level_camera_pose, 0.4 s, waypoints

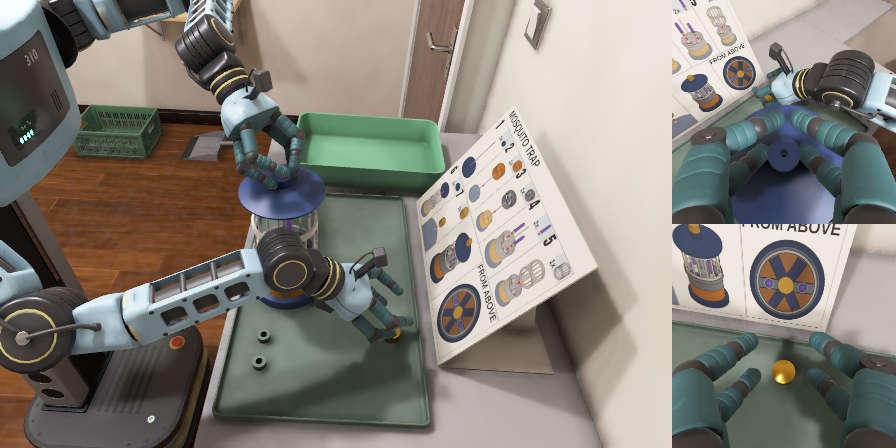R 114 591 433, 76 64 12, 15 0 -99, 42, tips 18 -29 131, 19 29 131, -19 29 131, -19 -30 131. L -61 405 544, 55 62 -55, -71 0 -71, 3, tips 19 12 128, 19 -7 126, -19 -20 130, -19 20 131. Base. Camera 673, 3 68 73, 100 -4 0
R528648358576564512515500401042t500500500i500500500m500500500r500500500 L485601386555562445429500429003t500500500i500500500m500500500r500500500 B500500500

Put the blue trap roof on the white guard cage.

R528648358576564512515500401043 L485606386555562445429500429003m500515495r500485495
